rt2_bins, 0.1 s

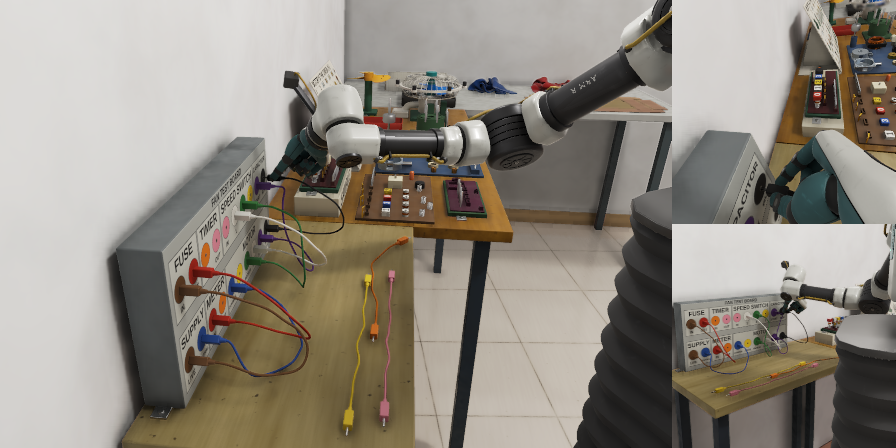R 446 -674 174, 62 -28 -73, -57 -80 -17, 0, tips 14 36 124, 16 57 126, 7 45 64, -10 43 57, -21 41 52. Base. Camera 752 303 532, -37 -83 -42, -91 41 0

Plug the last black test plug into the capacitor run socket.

0 131 128 128 129 129 123 255 128 128 128 128 128 128 128 128 128 128 128 128 128 128 128 128 128 128
